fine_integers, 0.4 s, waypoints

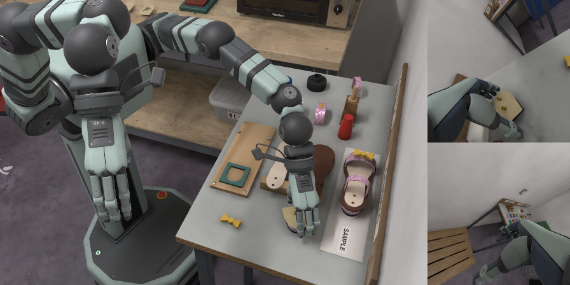R 541 -294 1258, 0 0 -100, 72 -69 0, 81, tips 13 -10 103, 18 89 104, 3 90 105, -11 90 102. L 678 12 951, -1 0 -100, -76 65 1, 77, tips 13 6 105, 18 -85 106, 3 -84 105, -10 -84 102. Base. Camera 906 -481 1721, -48 52 -71, 77 64 -6
54142,-29449,125827,28850,12361,-78,8060,1253,-1035,10329,1775,8898,10427,331,8962,10528,-1055,8990,10218,67781,1217,95078,13116,-28471,-92,7742,1262,571,10466,1772,-8486,10564,341,-8377,10519,-1043,-8439,10210,0,0,0

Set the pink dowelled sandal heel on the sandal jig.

54146,-29452,125819,28851,12360,-84,8060,1251,-1032,10330,1776,8896,10428,329,8961,10529,-1056,8988,10219,67803,1224,95053,13118,-28466,-94,5081,1269,-847,10387,1762,-7168,10497,345,-6832,10519,-1040,-6883,10209,-13,-4,0
